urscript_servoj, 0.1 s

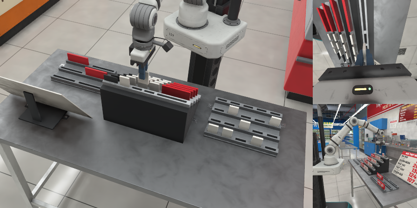R joints -18 36 78 0 65 88, 651 192 249, 1 0 -100, 94 34 1, 7. Torso joints 533. Base. Camera 1303 768 957, -56 -44 -70, -64 77 3
servoj([-0.3146, 0.6362, 1.3688, -0.0001, 1.1303, 1.5414])
rq_move(238)
set_torso([0.533])
set_base([0.000, 0.000, 0.0000])

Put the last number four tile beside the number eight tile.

servoj([-0.2834, 0.6607, 1.3599, -0.0041, 1.1122, 1.5116])
rq_move(254)
set_base([0.000, 0.000, 0.0004])
